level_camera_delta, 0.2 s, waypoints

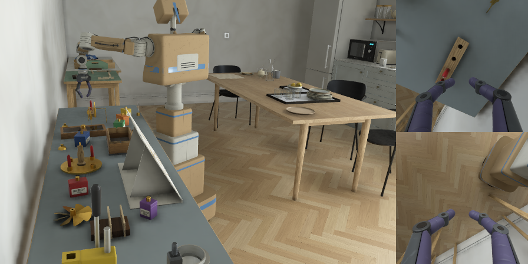R -161 499 2940, 0 100 0, -36 0 -93, 26, tips 0 -22 146, 0 21 146. L -739 524 2328, 0 100 0, -66 0 -76, 26, tips 0 22 146, 0 -21 147. Base. Camera 653, 1 31 95, 100 -3 0

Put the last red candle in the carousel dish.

R500500500500500500501t500500500i500500500 L515502524500515500501t500500500i500500500 B500500500
